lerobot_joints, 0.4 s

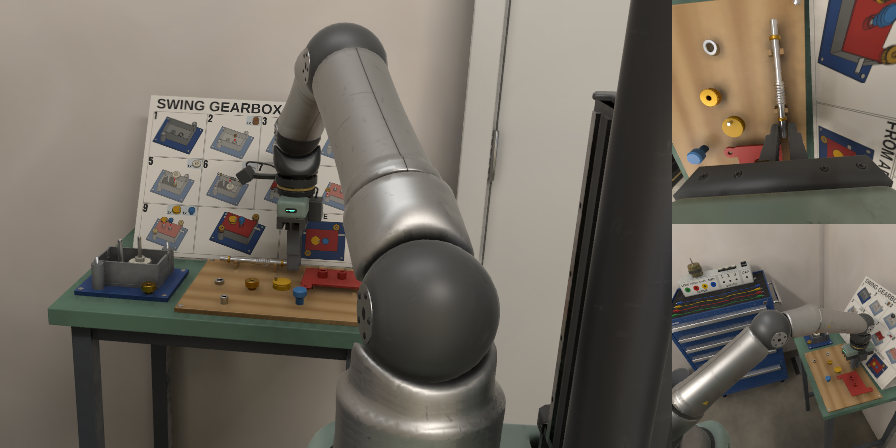R joints 76 60 0 60 0 60 -74, 204 -659 20, 0 0 -100, -5 -100 0, 12. Torso joints 542. Base. Camera 103 604 502, 2 -95 -31, -100 -4 4
{"j1.pos": 75.8, "j2.pos": 60.3, "j3.pos": -0.4, "j4.pos": 59.5, "j5.pos": 0.4, "j6.pos": 60.3, "j7.pos": -73.5, "grip.pos": 11, "t1.pos": 542.0, "forward.pos": 0.0, "left.pos": 0.0, "turn_left.pos": 0.0}

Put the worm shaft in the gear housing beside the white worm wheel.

{"j1.pos": 75.8, "j2.pos": 59.8, "j3.pos": -0.4, "j4.pos": 59.6, "j5.pos": 0.4, "j6.pos": 60.8, "j7.pos": -73.5, "grip.pos": 0, "t1.pos": 542.2, "forward.pos": 0.0, "left.pos": 0.0, "turn_left.pos": 0.0}
